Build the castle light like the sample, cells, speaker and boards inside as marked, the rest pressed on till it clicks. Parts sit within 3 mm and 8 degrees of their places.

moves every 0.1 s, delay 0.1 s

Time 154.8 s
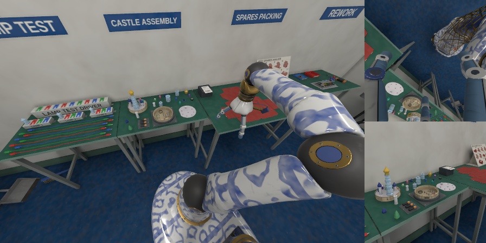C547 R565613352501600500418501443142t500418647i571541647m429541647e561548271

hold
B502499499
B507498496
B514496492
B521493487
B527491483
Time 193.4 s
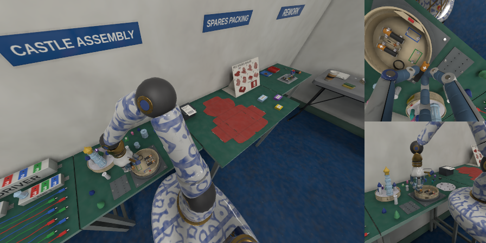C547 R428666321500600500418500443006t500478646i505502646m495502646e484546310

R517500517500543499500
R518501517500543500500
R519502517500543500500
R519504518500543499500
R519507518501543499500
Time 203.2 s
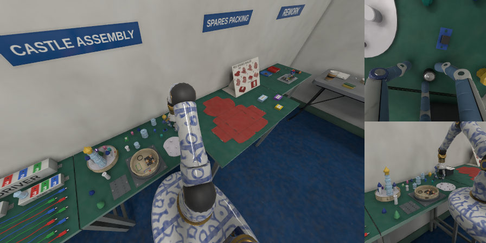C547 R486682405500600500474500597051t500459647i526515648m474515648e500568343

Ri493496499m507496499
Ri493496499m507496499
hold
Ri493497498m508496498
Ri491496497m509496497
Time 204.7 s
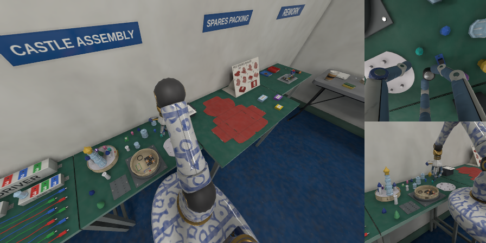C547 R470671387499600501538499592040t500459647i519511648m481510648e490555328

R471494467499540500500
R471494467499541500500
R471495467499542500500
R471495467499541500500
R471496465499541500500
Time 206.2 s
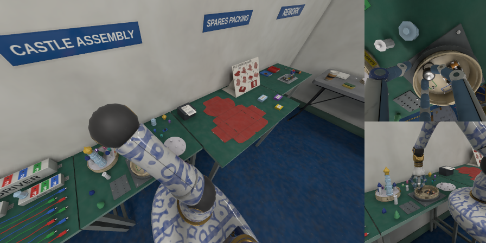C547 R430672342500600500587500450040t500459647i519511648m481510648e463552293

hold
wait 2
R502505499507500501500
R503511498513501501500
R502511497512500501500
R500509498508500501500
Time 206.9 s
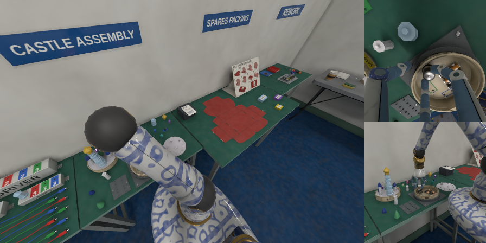C547 R430675342499599512587507450040t500459647i519511648m481510648e461552289

R500505499504500500500
R501502498502500500500e496502492
R501501497
R501501497499500500500
R500501500495500500500
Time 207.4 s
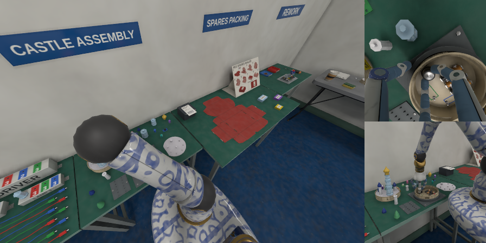C547 R431677341498598518586511451040t500459647i519511648m481510648e460553286

R499502502491500499500m509500497
R499503504489500499500i489499496
R500502504489500499500
R500502503i490499497
R500501502498500500500
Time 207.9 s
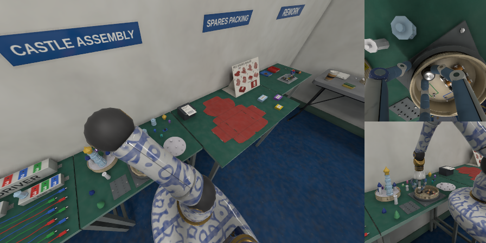C547 R430678341499600502587502450040t500459647i519511648m481510648e460554294

hold
hold
Ri505503500m495503500
Ri504502499m496502499
Ri504502499
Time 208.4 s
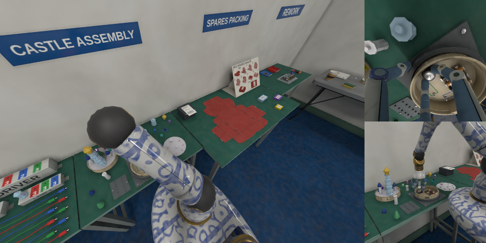C547 R430678342499600500587501450043t500459647i521512648m479511647e460555295

Ri505503500m495503500
Rm494504500
Ri503502500
Rm498502500
hold
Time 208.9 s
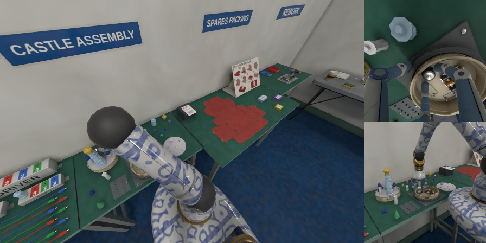C547 R430678341499600500587501450052t500459647i526515648m473515647e460555295

Ri500500499
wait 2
R500490500500499500500t500506500i496497500m505497500
R501480501500495500500t500511500
R505472507500481500500t500512500m505497500
R509470514500467500500t500512500i496498500m505497500
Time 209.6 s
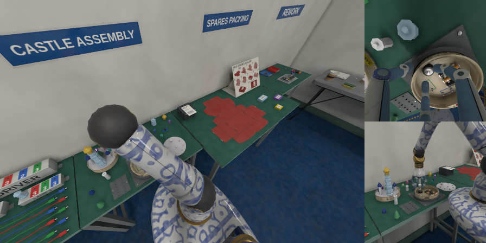C547 R431672342499600500590501457042t500467647i523513647m476514647e462552294

R512475521500460500500t500502499i495498498m505497498
R514481524500457500500t500505498i489494496m511494496
R514486525501457500500t500503500i499500500m501499500
R515489525501457500500t500506499i497498499m504498499
R514492524500457500500t500499501i505503502m496502502
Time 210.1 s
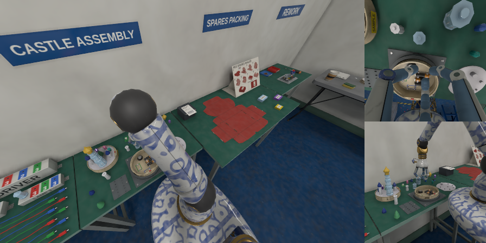C547 R438661354499600501594500533025t500476646i516509645m484510645e473547300

R514494523500457500500t500500501
R513495523501457500500
R513495523501456500500
R513497523500456500500t500501500
R513498523500457500500
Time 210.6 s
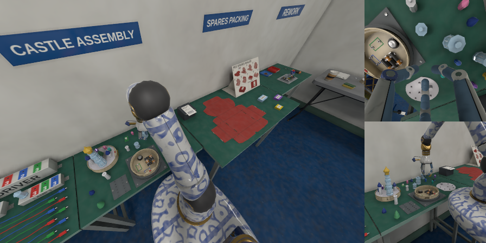C547 R447658368500600500530500595030t500477647i520512646m481511646e481548311

R514498523501457500500
R514498523501456500500
R514500523500456500500
R514501523500457500500
R514501524501457500500
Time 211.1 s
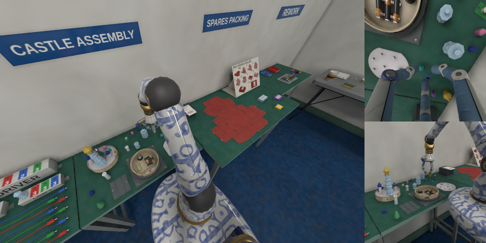C547 R454657380500600500457500590029t500477647i520512646m481511646e486550319

R514502525501457500500
R515504526500457500500
R516506527500457500500
R516509527501459500500
R515513525501463500500
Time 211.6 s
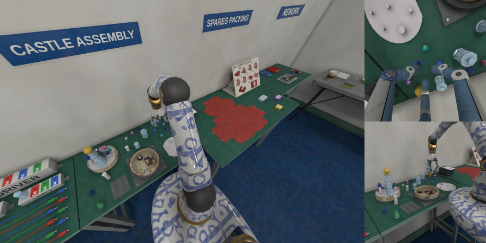C547 R462660394500600500404500530029t500477647i520512646m481511646e494555330

R510514518501472500500
R505513510501482500500
R502507504501491500500
R501503500
R500500499
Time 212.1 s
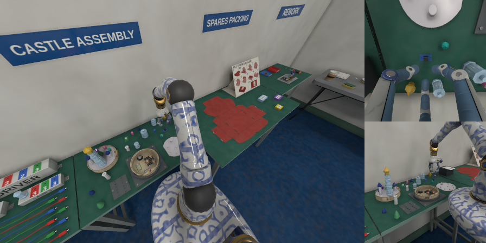C547 R466666401500600500400500491029t500477647i520512646m481511646e498562338

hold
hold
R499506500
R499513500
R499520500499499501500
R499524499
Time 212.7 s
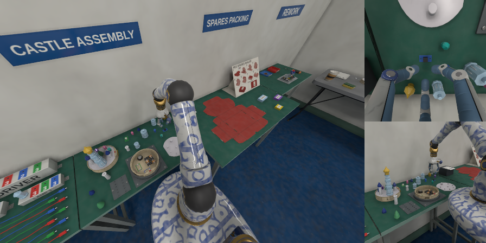C547 R466669401500600501400500492029t500477647i520512646m481511646e497563339

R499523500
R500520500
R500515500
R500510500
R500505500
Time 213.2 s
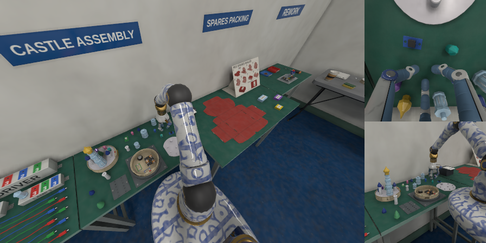C547 R465680401499600500400499491029t500477647i520512646m481511646e496569343

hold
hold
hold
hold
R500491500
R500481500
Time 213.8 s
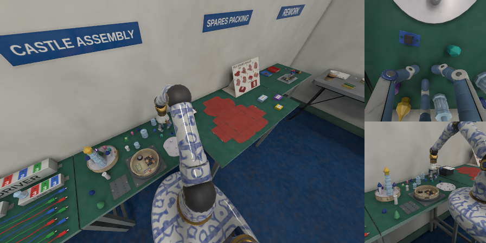C547 R465682401499600500400499491029t500477647i520512646m481511646e496569343

R501470500
R502461499
R509461495500504500500
R518470490500508500500
R526488486500513499500
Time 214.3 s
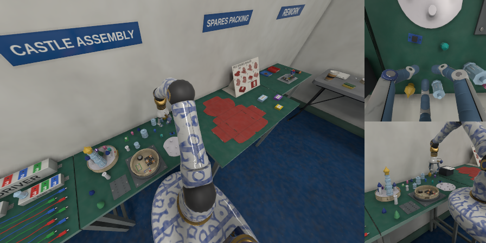C547 R467665400499600500400499493029t500477647i520512646m481511646e499560337

R529504484499516499500
R523511488499513499500
R514511493500507500500
R506507497500503500500
hold
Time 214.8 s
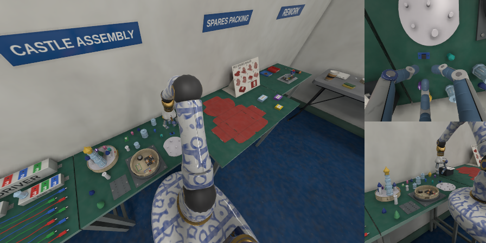C547 R480665394500600500401500515029t500477647i520512646m481511646e503554331

hold
hold
hold
R500506499
R501513499500499500500
R501519499
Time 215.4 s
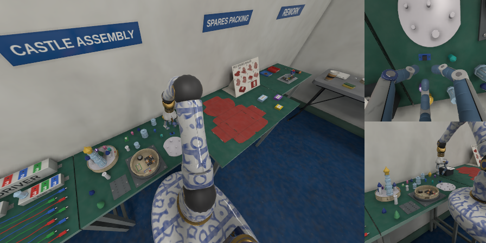C547 R480667393500600500401500516029t500477647i520512646m481511646e503555332

R501523500500498500500
R500523500
R500521500500499500500
R500515500500499500500
R501510500
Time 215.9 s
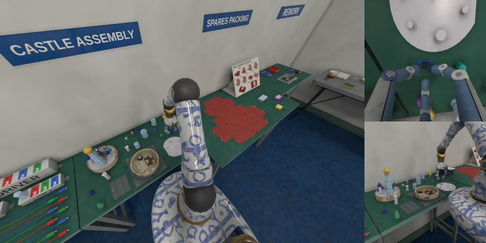C547 R480679393500600500401500513029t500477647i520512646m481511646e502560337

R500505500
hold
hold
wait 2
Rt500506500i496498500m505497500
Rt500511500i491495500m508495500
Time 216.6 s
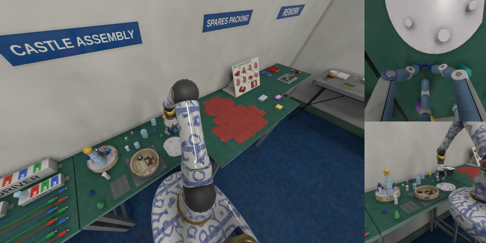C547 R480682393500600500401500513029t500477647i520512646m481511646e501562339

Rt500503499i497498499m503498499
Rt500507497i491495496m509495496
Rt500501500i501500500m503498500
Rt500505499i496497499m505498499
Rt500509497i491493496m508496496
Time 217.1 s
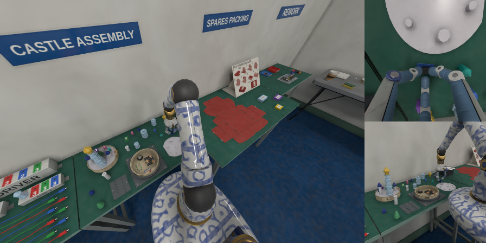C547 R480682393500600500401500513013t500485646i513509645m489506645e501562339

Rt500512494i484490491m513493492
R500495498
R499485497t500512494i487488491
R495476487500498500500t500511495i491489494m503498498
R487470473500497500500t500508496i492491494
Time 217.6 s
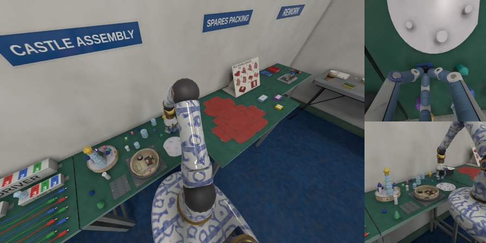C547 R480679392500600500401500513001t500489645i509509644m498501641e502560337

R481471460500496500500t500508496i490491493m503498498
R478477451499496500500t500509495i489490492m504497497
R476484447499495500500
R475489446499494500500
R475493445499495500500
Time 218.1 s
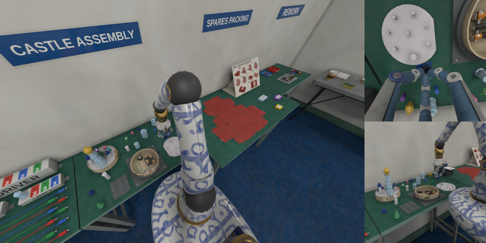C547 R470665370500600501400500505001t500489645i509509645m498502640e500546319

R474497444499495500500
R474501445499494500500
R474503445499495500500
R476507447499496500500
R477512451499496500500
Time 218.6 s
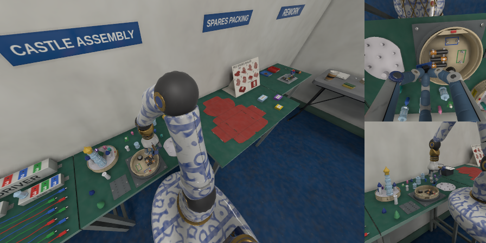C547 R455664340500600501400500495001t500489645i509509645m498502640e496539304

R482515462499497500500
R489516477499498500500
R495512489
R498506496
hold
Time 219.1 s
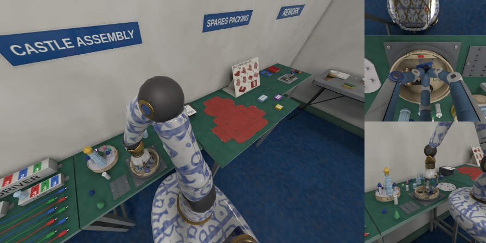C547 R447671322500600500400500491001t500489645i509509645m498502640e488541302

hold
hold
hold
R500504502498505498500
R500509503495511496500
R500512503494513495500
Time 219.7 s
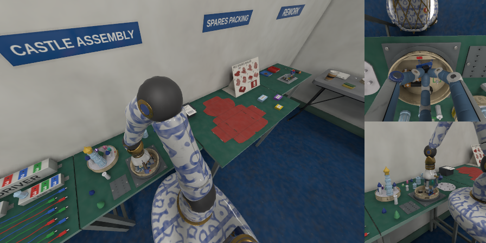C547 R447672323501600498400501494001t500489645i509509645m498502640e487542304

R500511502495512495500
R500509500497507497500t500508496i491491494m502498499
R500506500t500506497i494492495m500499500
R499504500i494492496
R498504500t500508496i492491495m503499499
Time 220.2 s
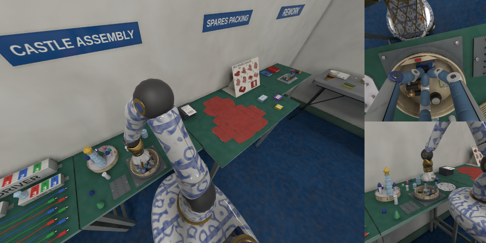C547 R447677323507599490401508510001t500489645i508509644m497501641e482546310

R498504499t500510495i491491494m504498498
R499503497t500512494m505498497
R500503497
R501504497
R501504498
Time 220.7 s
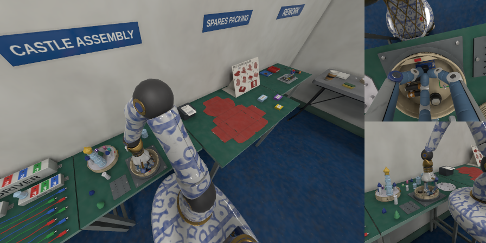C547 R447677323507599490401508510001t500487646i508508644m498500641e482546310

R501504499
R500504500
R500504501
R499504500
R499504498
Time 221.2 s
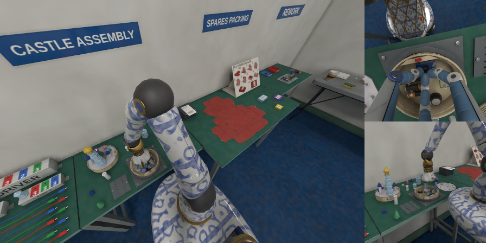C547 R447677324507599490401508510001t500488645i508509644m498500641e482546310

hold
hold
R498503499
R497503500
R498503499
R498503497500500500500
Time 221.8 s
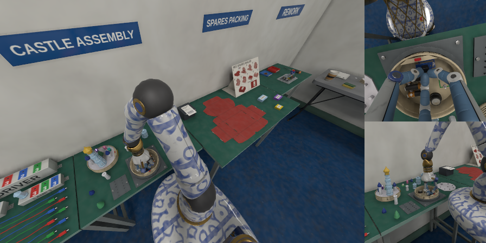C547 R447677323507599490401508510001t500488645i508508644m498500641e482547310

R500503496
R501504496i492491495
R501504498
R502504499
R501504500
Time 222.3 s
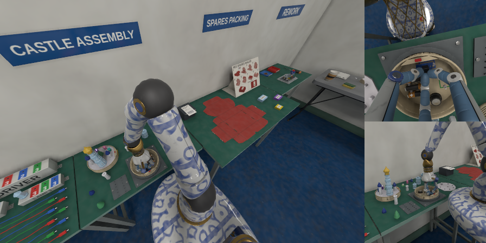C547 R447677323507599490401508510001t500488645i508509644m498501641e482546310

R500504501
R499504500
R499504498
hold
Rt500512494i493490495
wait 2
R498504499
R497503500
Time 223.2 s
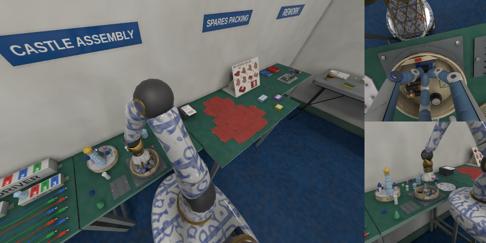C547 R447677323507599490401508510001t500488645i508509644m498501641e482546310

R497503498
R498504496
R500504495
R501504496
R502504497i494490496
